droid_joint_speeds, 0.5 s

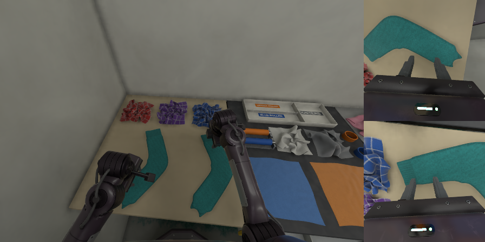R joints 12 -2 -8 96 -7 -97 -81, 536 -149 856, 19 1 -98, -97 -12 -19, 40. L joints -19 19 -19 135 18 -99 79, 356 182 886, 23 3 -97, -92 34 -21, 47. Torso joints 758. Base. Head 0 49. Camera 132 0 1467, 66 0 -75, 0 -100 0

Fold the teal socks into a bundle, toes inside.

[0.32, -0.07, 0.07, -0.45, -0.05, -0.05, -0.11, 0.64, 0.12, 0.02, -0.47, -0.03, -0.12, -0.10, 0.28, 0.62, 0.000, 0.000, 0.000, 0.000, 0.00, 0.00]
